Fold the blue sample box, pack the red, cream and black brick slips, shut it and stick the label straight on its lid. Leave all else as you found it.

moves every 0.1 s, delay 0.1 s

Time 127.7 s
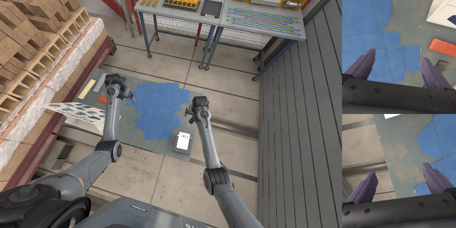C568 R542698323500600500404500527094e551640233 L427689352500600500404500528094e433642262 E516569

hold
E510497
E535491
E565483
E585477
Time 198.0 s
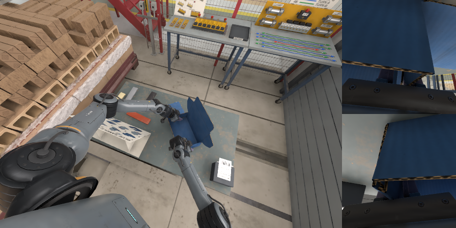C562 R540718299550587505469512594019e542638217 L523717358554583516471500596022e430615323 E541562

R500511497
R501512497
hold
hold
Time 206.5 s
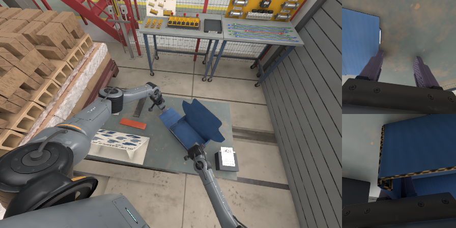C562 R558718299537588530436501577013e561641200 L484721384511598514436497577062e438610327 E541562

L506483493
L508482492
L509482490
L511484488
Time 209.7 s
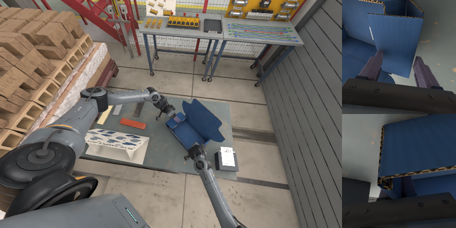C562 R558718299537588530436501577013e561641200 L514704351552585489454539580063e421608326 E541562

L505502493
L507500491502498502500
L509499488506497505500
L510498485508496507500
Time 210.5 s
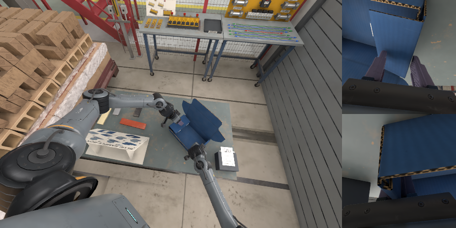C562 R558718299537588530436501576013e561641200 L521703343542591507443519580050e424610325 E541562

L499513500507497503500
L498517500510497501500
L497520501513496499500
L496519502513495498500
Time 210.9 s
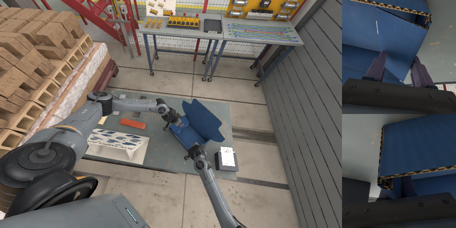C562 R558718299537588530436501576013e561641200 L521708343538590519440509579050e425613324 E541562

L496512501508496499500
L497505500503499500500
hold
hold
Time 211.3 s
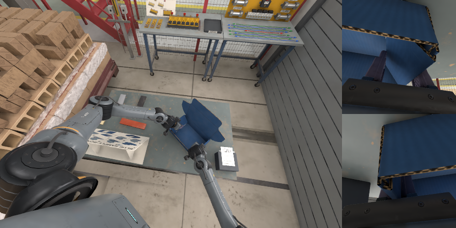C562 R558718299536588530435501576013e561641200 L520713344539587532436500577050e424616321 E541562

L498502503502500502472
L496504506503500503500
L495505507504500503500
L494505507504500503500e504499502
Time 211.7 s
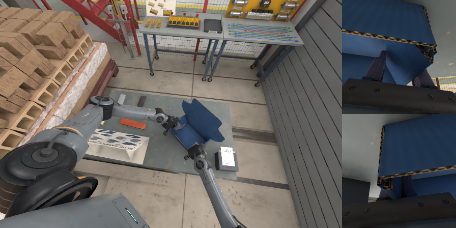C562 R558718299536588530436501576013e561641200 L520713345537587534436497577050e425616321 E541562

L494505507504500503500
R500505498 L496507504504499503500
L495508504504499504497
L495507504504500504500
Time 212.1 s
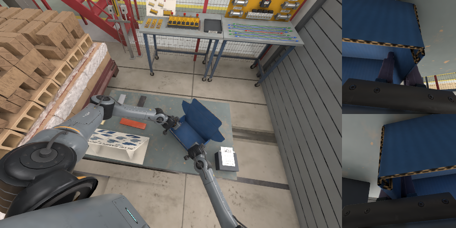C562 R558718299536588530436501576013e561641200 L518715347534586538436491576022e426616322 E541562

L496506503503500503500
hold
hold
R499500500500500500500 L499500500500500500500
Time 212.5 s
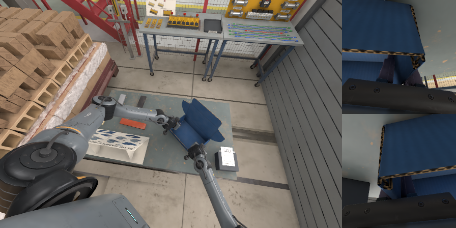C562 R558718300536588530436501576013e561641200 L518716348532586540437488576022e427617322 E541562

hold
hold
hold
L500500500
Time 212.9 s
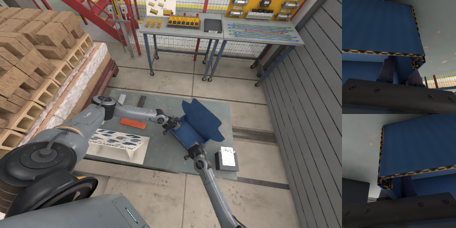C562 R557718300536588530435500576013e561641200 L518716348532586540437488576022e427617322 E541562

hold
L499501501501500501500
L498502502502500502500
L498502502
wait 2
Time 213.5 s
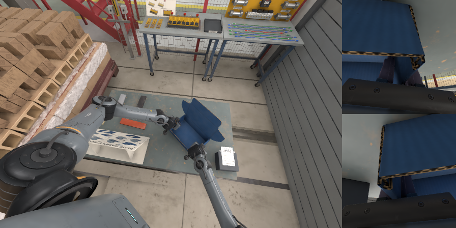C562 R557718300536588530436500576013e561641200 L517716348531586541437486576021e427617322 E541562

L499502501500499501497
L499502501500499501496
L499501501501500501508
hold
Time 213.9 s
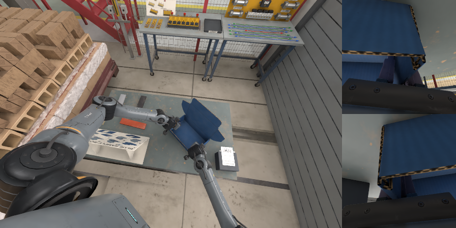C562 R557718300536588530436500576013e561641200 L517716348531586541436486576021e427617321 E541562

hold
L499501500500500500497
hold
L499501501
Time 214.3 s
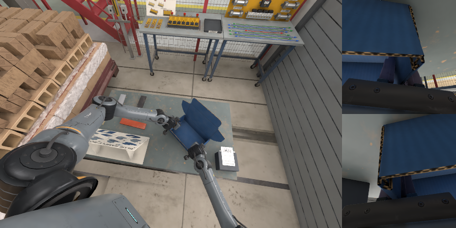C562 R557718300536588530435500576013e561641200 L517716348531586541437487576020e427617321 E541562

hold
hold
hold
hold
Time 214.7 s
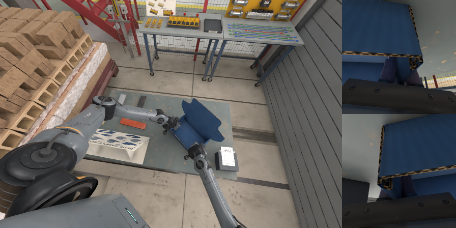C562 R557718300536588530435500576013e561641200 L517716348531586540437487576018e427617322 E541562

L500502501
L500504501
L499506500
L499509500
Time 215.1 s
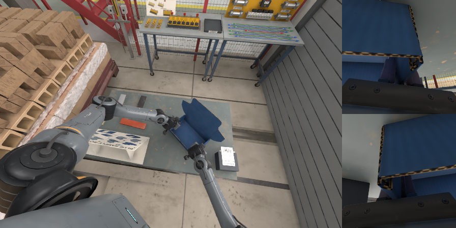C562 R557718300536588530436500576013e561641200 L517716349532586540437487576018e427617321 E541562

L499511500
L498512500
L498512499
L498513499
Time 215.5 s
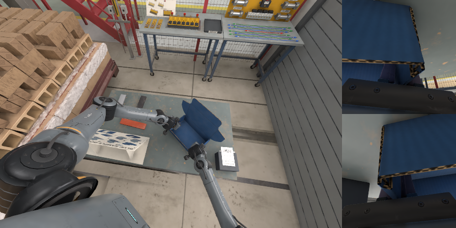C562 R558718300536589530436500576013e561641200 L518718349532586540437488576019e428618321 E541562

L498513499
L498513499
L498512499502500501500
hold
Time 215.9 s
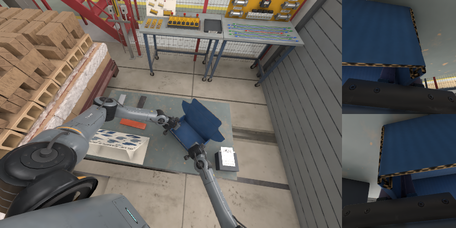C562 R558718300536589529436501576013e561641200 L517718349531586540437488576019e428618321 E541562

hold
L498514499
L498515499
L498517499
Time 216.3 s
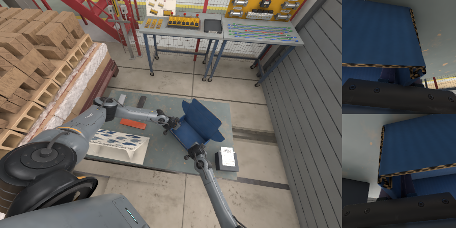C562 R558718300536589529436500576013e561641200 L517718349531586540437488576019e428618321 E541562

L498518499
hold
hold
L498518499
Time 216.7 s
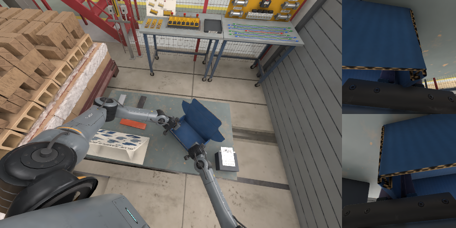C562 R558718300536589530436500576013e561642200 L517719349531587539436488576019e428618321 E541562

L499519499
hold
L499517499
L499510498500500498500
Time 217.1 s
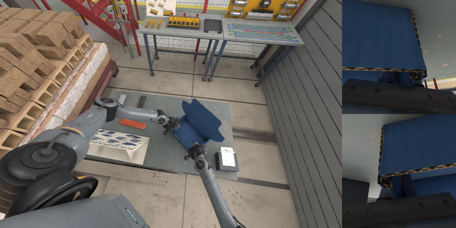C562 R558718300536589530436500576013e561641200 L517719349531587539436488576019e429618320 E541562

L500503498498500496500
L500502498499501496500
hold
L500503499502501498497
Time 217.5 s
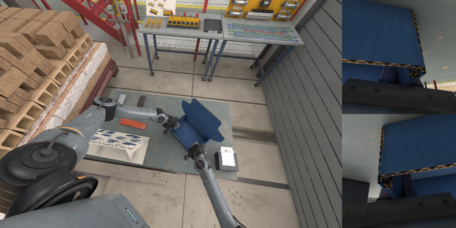C562 R557718300536588530436500577013e561641200 L517718348532587536435493576017e427618321 E541562

L500503499502501498496
R500501499 L500503499501502499508
hold
L500504499501501499508
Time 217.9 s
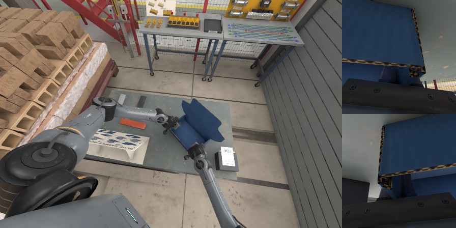C562 R557718300536589530436500577013e561641200 L518718348533587536436493576016e427618321 E541562

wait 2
R500501499500500499528 L499504499502501499540
L499504499502501499540
L499504499502500499540
L499504499501500499540
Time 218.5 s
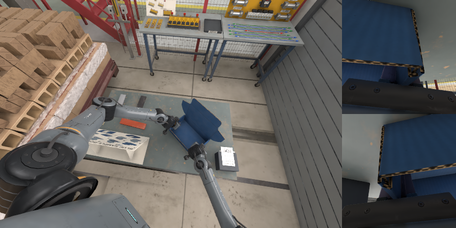C562 R557718300536589529436500577015e561642200 L517718348533587537436492576031e427618321 E541562

L500504498501501499537
hold
hold
hold
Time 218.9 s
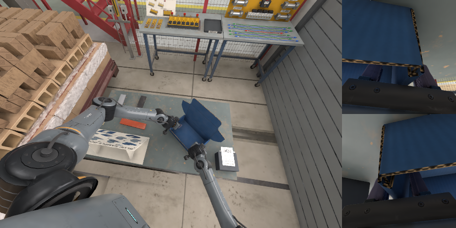C562 R557718300536589529436501577041e561641200 L518718348533587537436492577068e427618321 E541562

hold
hold
R499491499 L499490498e495493504
R499473498 L499465498e487483510
R499460499500498499500 L493447500500502501500e479475512
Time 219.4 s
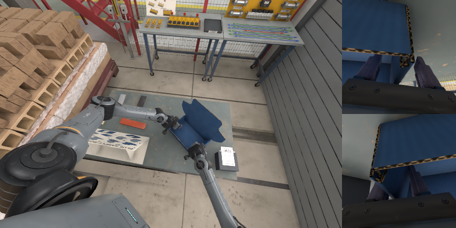C562 R557713299536588529436501576041e562641199 L517711348534587537436492577068e424614323 E541562

R501456499500495499497 L480447501498506505500e474471512
R503464497500491499509 L462462500497511509500e471470509
R505476494499487498500 L446482498496516514500e470472505
R506485492499484497500 L438495498495518516500e472474502
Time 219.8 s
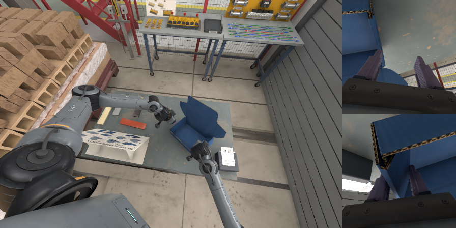C562 R558697297534588534426503567038e565642192 L501694348527592529451487586068e412601327 E541562

R507490493499482497500 L435500499494518517500
R508494494499482498500 L435501500494519517500
R507497494499483498500 L434502499494519517500
R507498493499482497500 L433502499494519517500
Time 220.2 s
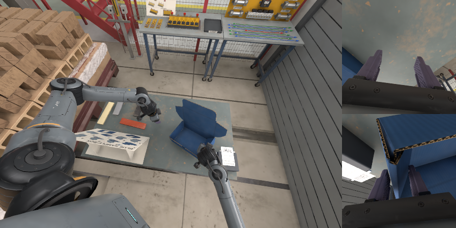C562 R561694295528587540412506548040e568642187 L476694348511598517476486596068e403594326 E541562

R507498492499482497500 L434501500495519517500
R508498492499483498500 L434501500495518517500
R507498493499483498500 L434501500494518517500
R508499493499482497500e512494492 L440509501495517515500
